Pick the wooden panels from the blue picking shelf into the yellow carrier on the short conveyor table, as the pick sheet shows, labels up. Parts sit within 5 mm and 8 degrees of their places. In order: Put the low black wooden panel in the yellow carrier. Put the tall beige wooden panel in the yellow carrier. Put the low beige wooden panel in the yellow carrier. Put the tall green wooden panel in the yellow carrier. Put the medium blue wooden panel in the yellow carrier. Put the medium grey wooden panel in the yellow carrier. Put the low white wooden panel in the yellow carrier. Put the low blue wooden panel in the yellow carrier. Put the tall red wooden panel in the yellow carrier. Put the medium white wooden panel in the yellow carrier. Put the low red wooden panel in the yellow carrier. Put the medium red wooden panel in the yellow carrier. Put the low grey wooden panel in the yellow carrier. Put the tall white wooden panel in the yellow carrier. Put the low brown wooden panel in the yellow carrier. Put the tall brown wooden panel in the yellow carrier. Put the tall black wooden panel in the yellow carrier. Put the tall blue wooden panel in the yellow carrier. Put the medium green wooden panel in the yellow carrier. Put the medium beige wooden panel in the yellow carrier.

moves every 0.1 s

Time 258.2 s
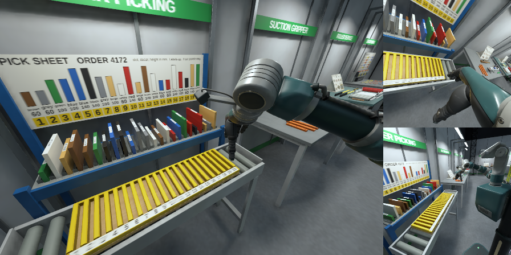C527 R532560338499600501514500599096t515488623i521606624m504606625r487607622l472604602e599539280 E508527

R499500499
R499498499
R498494499e501496500
R498488499e500489500
R498483499e501484500
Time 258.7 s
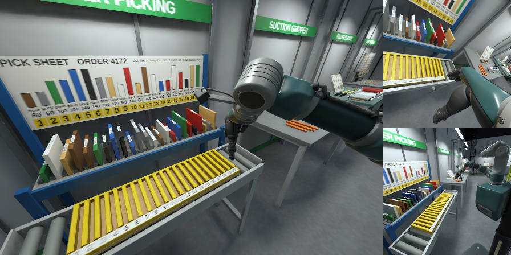C527 R532559338499600501514500599096t515488623i521606624m504606625r487607622l472604602e599539280 E508527

R499479499e501480499
R499474499e500477500
R499471499e500476500
R498472499e500476500
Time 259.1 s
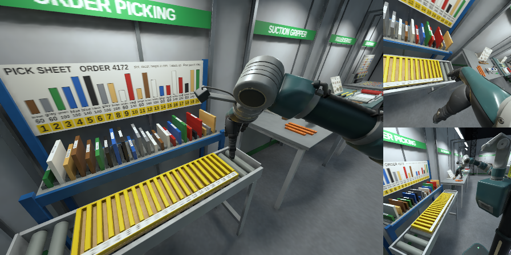C527 R532558338499600501514500599096t515488623i521606624m504606625r487607622l472604602e599539280 E508527

R498475499e500477499
R499480499e501481499
R499482499e501482500
R499478499e501480500
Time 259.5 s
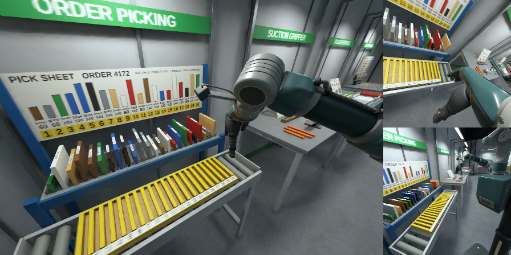C527 R532558338499600500514500599096t515488623i521606624m504606625r487607622l472604602e599539280 E508527

R498477499e501479500
R498476498e501478500
R498477498e501478499
R499478499e501479499
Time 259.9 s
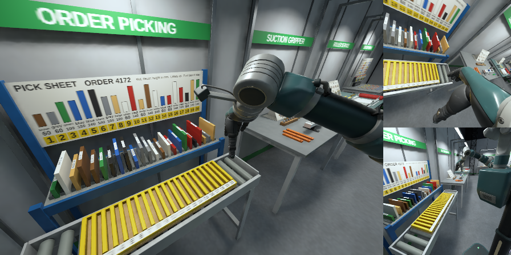C527 R532558338499600501514500599096t515488623i521606624m504606625r487607622l472604602e599539280 E508527

R499480499e501481500
R499478499e501479500
R498476499e501477500
R498475499e501477500
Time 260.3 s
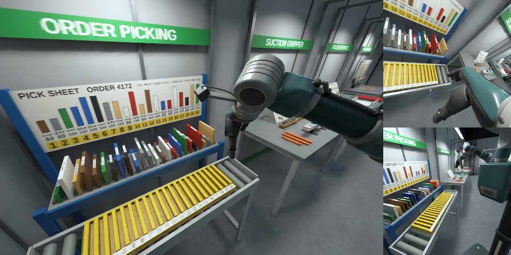C527 R532558338499600501514500599096t515488623i521606624m504606625r487607622l472604602e599539280 E508527

R498476499e501477500
R499476499e501477499
R499477499e501478499
R499479498e501480499
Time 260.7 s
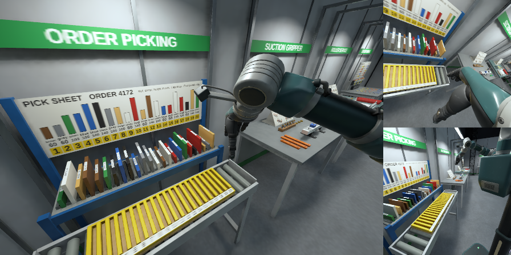C527 R532558338499600501514500599096t515488623i521606624m504606625r487607622l472604602e599539280 E508527

R498483498e502483500
R498489499e502487500
R498495499
hold
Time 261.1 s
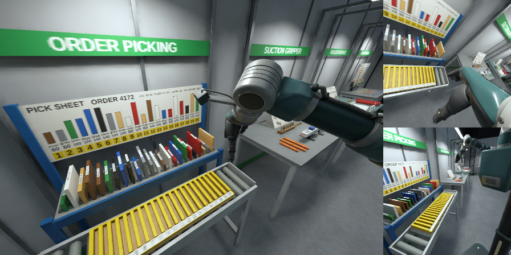C526 R532560338499600501514500599096t515488623i521606624m504606625r487607622l472604602e599540280 E508527

hold
hold
hold
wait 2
R498499500501500500500
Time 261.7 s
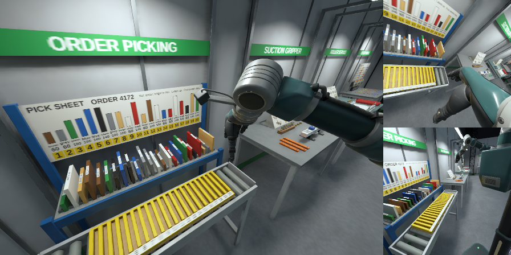C527 R532560338499600501514500599096t515488623i521606624m504606625r487607622l472604602e599539280 E508527

R498500502503500499500
R497501505504500499500
R496502508506500498500e500500500
R495502510508500498500e500498499
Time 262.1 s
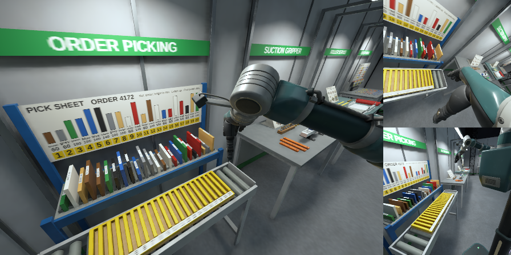C527 R531561341501600507514493599096t515488623i521606624m504606625r487607622l472604602e599540280 E508527

R494502512511500497500e500497499
R493503513512499497500e500497499
R491503514514498497500e499498500
R489502515515496497500e500500500
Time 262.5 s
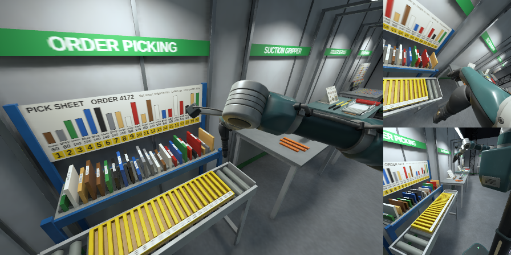C527 R529562348505597525512475596096t515488623i521606624m504606625r487607622l472604602e598538280 E508527

R486502515517494496500e500499500
R484502514518492496500e499497499
R480503511518490496500e499496499
R477503507518488495500e500496499
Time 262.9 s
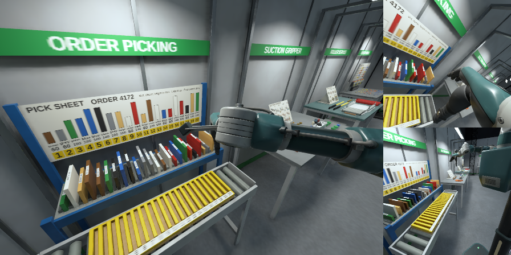C527 R522562355506588548499452588096t515488623i521606624m504606625r487607622l472604602e597537280 E508527

R473504503518485495500e499497500
R471501501518480493500e502500498
R471494502518475491500e508505495
R473487500519472487500e511508493
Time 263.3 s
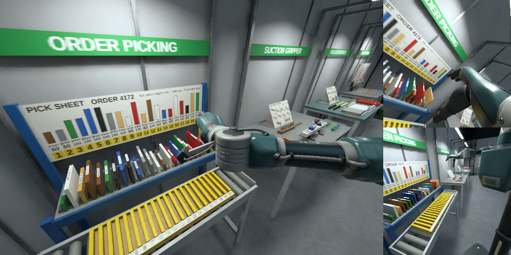C527 R511561357497572569469434568096t515488623i521606624m504606625r487607622l472604602e598536280 E508527

R473487496520470485500e511510493
R473489490521470482500e513510492
R474494485522469480500e512511492
R476500479523469478500e513511491
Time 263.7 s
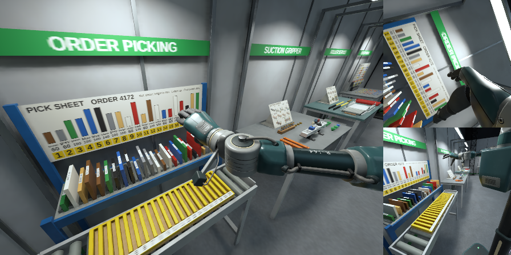C527 R500557353482552583430433526096t515488623i521606624m504606625r487607622l472604602e602539277 E508527

R479507474524469476500e514512490
R483514470524469474500
R488522467524469472500
R493530465524469471500
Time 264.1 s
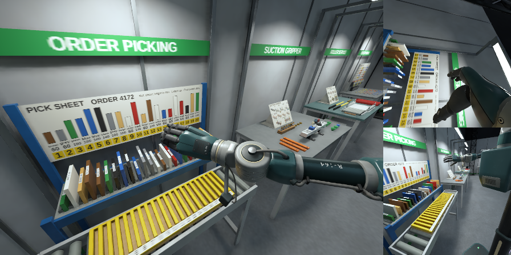C527 R493563341461533586410465473096t515488623i521606624m504606625r487607622l472604602e606542273 E508527

R499537464523469470500
R506544464522469468500e512511489
R514548465521469467500e511510489
R522553467519470467500e510510489
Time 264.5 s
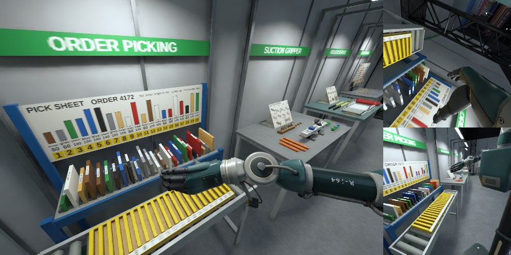C526 R496581327440530574427518434096t515488623i521606624m504606625r487607622l472604602e610546269 E508527

R530554470517470467500e510510489
R538555473515471467500e509509489
R545553476513472466500e509508489
R550550479511473466500e509508489
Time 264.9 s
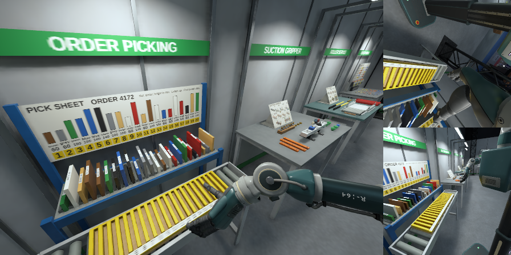C526 R512604315432547556475557422096t515488623i521606624m504606625r487607622l472604602e614550265 E508527

R555545481509474467500e506506490
R559540484506476467500e506505490
R561534486504478468500e506506490
R561528488502480469500e506506491
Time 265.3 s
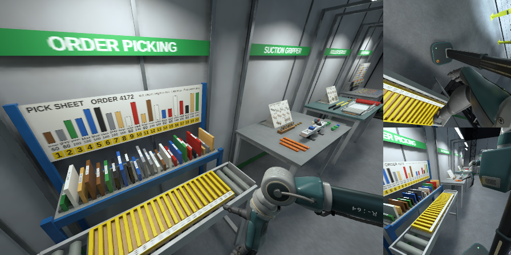C526 R536621309442571540528563428096t515488623i521606624m504606625r487607622l472604602e617552261 E508527

R560522489500482470500e505505492
R559515490498484471500e505505492
R556510490497486472500e504505493
R552505491497488474500e504504492
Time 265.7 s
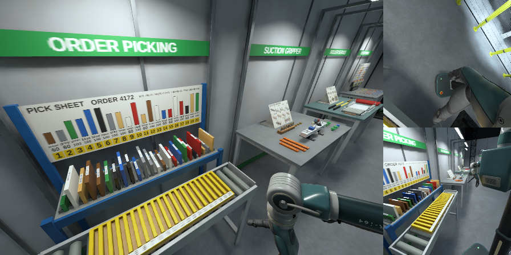C526 R561628305466590528564544437096t515488623i521606624m504606625r487607622l472604602e619555257 E508527

R547501492496490476500e504504493
R543498492496492479500e504504492
R538495493496494481500e503502494
R532495493496495483500e503505494
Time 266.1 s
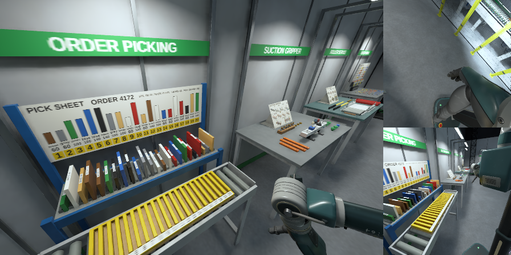C526 R580628302490597521580520444096t515488623i521606624m504606625r487607622l472604602e620556254 E508527

R527494493496496485500
R522494493496497487500
R517493495497498490500
R512495496498498492500
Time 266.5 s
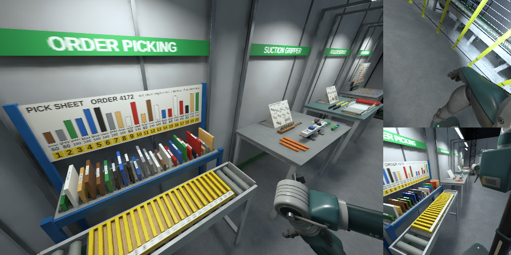C526 R589625300506599516584504446096t515488623i521606624m504606625r487607622l472604602e621556253 E508527

R508497497499499495500
R503498498499500497500
hold
hold
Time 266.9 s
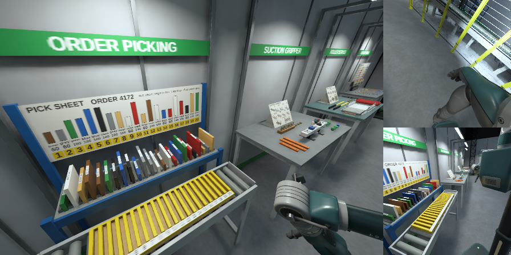C526 R591624299509598515585500447096t515488623i521606624m504606625r487607622l472604602e621556253 E508527

hold
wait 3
R498499498
hold
R498499498
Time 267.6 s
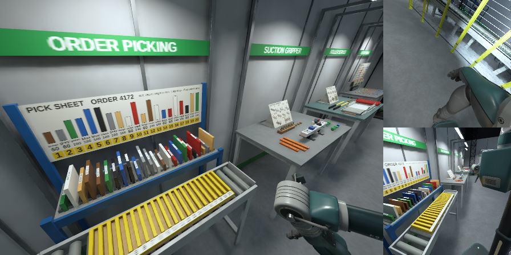C526 R591624299509598515585500447096t515488623i521606624m504606625r487607622l472604602e621556253 E508527

hold
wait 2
B501498503
B504494509
B509488518
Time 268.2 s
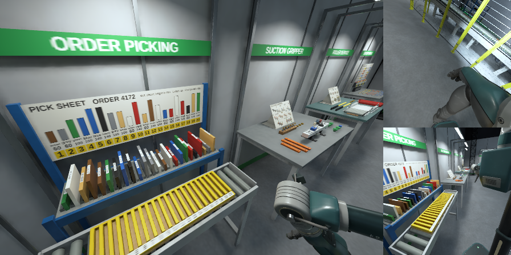C526 R591624299509598515585500447096t515488623i521606624m504606625r487607622l472604602e621556252 E508527

B513483526
B518478534
B521473541
B525468549
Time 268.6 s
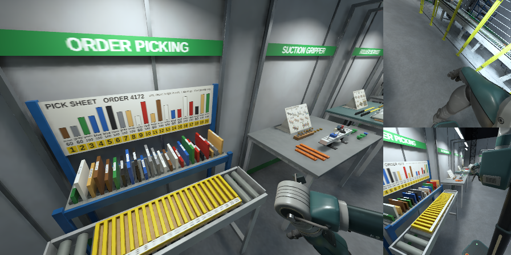C526 R591624299509598515585500447096t515488623i521606624m504606625r487607622l472604602e620556250 E508527

B528464555
B531461561
B534458566
B537456570
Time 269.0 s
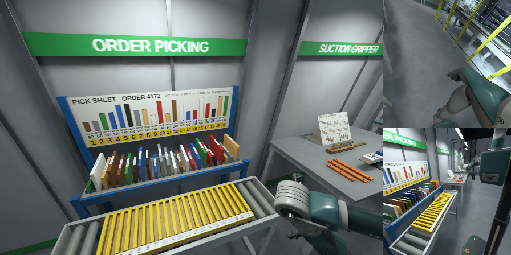C526 R591624299509598515585500447096t515488623i521606624m504606625r487607622l472604602e619556249 E508527

B539454574
B541452577
B542450580
B543449580
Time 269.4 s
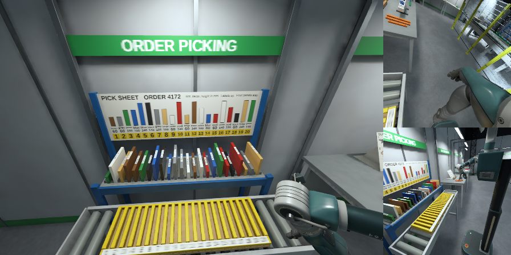C526 R591624299509598515585500447096t515488623i521606624m504606625r487607622l472604602e619556248 E508527

B542449581
B542450580
B541451579
B541452576
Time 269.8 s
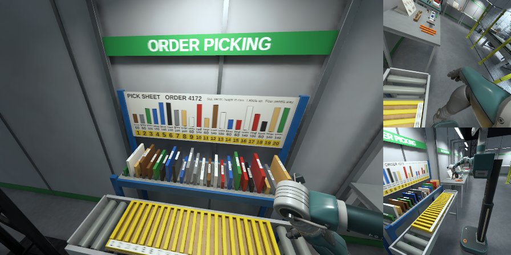C526 R591624299509598515585500447096t515488623i521606624m504606625r487607622l472604602e618556249 E508527

B539454573
B536456569
B533459565
B530462560
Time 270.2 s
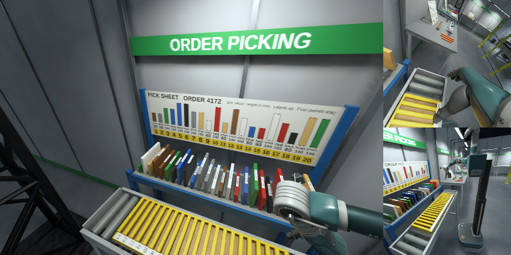C526 R590624299509599515585500447096t515488623i521606624m504606625r487607622l472604602e619556249 E508527

B528466553
B524470546
B520475539
B515480532
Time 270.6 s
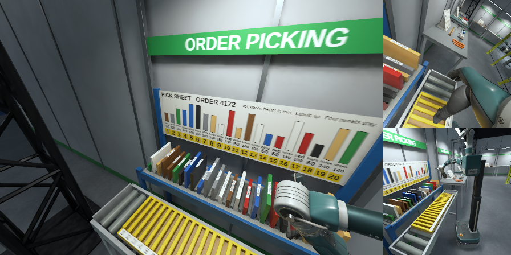C527 R590624298509599515585500447096t515488623i521606624m504606625r487607622l472604602e619556251 E508527

B511485524
B507489516
B504495508
hold
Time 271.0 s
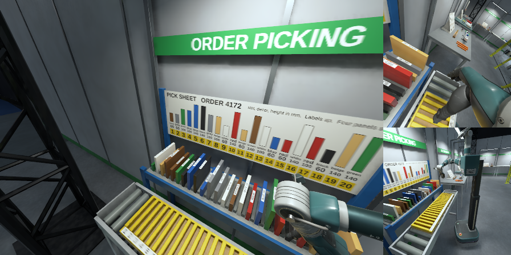C527 R590624298509598515585500447096t515488623i521606624m504606625r487607622l472604602e620556253 E508527

hold
hold
hold
hold
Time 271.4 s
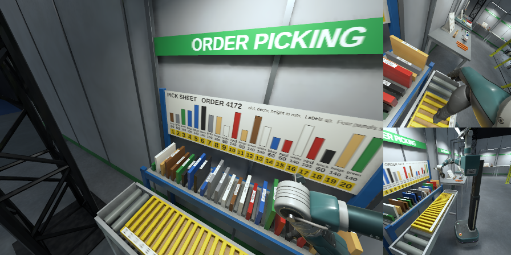C526 R591624299509598515585500447096t515488623i521606624m504606625r487607622l472604602e621556253 E508527

E495504
E474519
E442543
E409566
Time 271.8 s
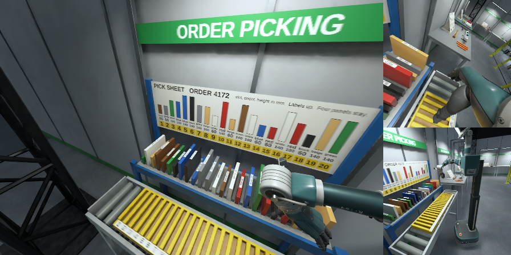C532 R581622310507598516591500458096t515488623i521606624m504606625r487607622l472604602e617554268 E501532

E390580
E391579
E414563
E447539
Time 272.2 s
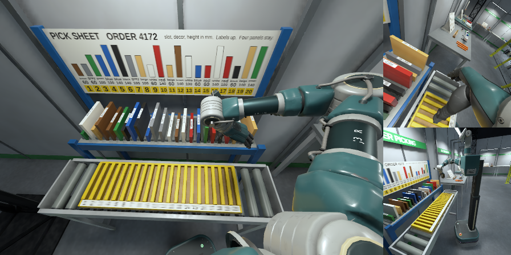C549 R540615338500598517600500498096t515488623i521606624m504606625r487607622l472604602e589547314 E477550

hold
hold
hold
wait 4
Ri498500500m500487500r500495501
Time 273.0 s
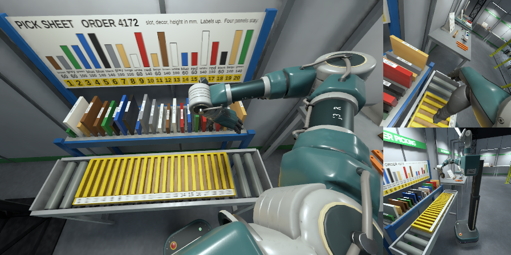C552 R534614340499598517600500504096t515488623i521606624m504606625r487607622l472604602e584546319 E474552

Ri496500500m500461491r500472499l501485506
Ri495500500m501443468r501440477l505454502
Rm502452453r502440452l507436478
Ri498500500m502475459r504464447l506451454
